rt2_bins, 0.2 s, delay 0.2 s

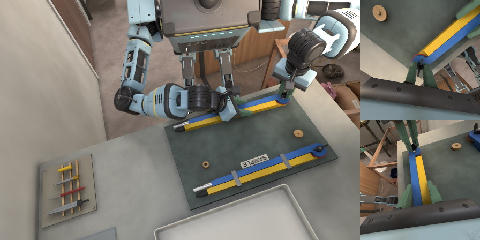R 481 95 34, -16 78 -61, 98 20 0, 38. L 452 231 57, 1 -1 -100, -70 -71 0, 17. Base. Camera 929 -73 727, -52 -8 -85, 4 99 -12

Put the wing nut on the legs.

0 128 128 128 128 128 128 179 128 128 128 128 128 128 255 128 128 128
